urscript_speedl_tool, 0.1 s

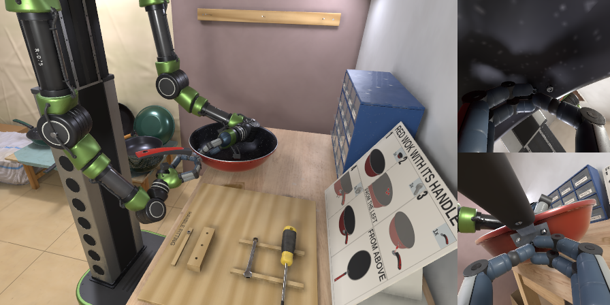R -98 510 859, 79 -34 51, 59 24 -77, 0, tips 0 -7 129, 12 9 131, -12 2 128. L -96 497 863, -84 34 -42, 11 -65 -75, 0, tips 0 7 128, 12 -10 130, -12 -4 128. Base. Camera 1439, 1 49 87, 100 -2 0

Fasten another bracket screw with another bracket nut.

speedl(in_tool([0.000, 0.000, 0.000, 0.00, 0.00, 0.00]), a=5) # right
rq_move(255) # right
set_thumb([0.000, 0.000, 0.000]) # right
set_index([0.000, 0.000, 0.000]) # right
set_middle([0.000, 0.000, 0.000]) # right
speedl(in_tool([-0.008, 0.001, -0.010, -0.11, -0.04, -0.94]), a=5) # left
rq_move(247) # left
set_thumb([0.000, 0.000, 0.000]) # left
set_index([0.000, 0.000, 0.000]) # left
set_middle([0.000, 0.000, 0.000]) # left
set_base([0.000, 0.000, 0.00])
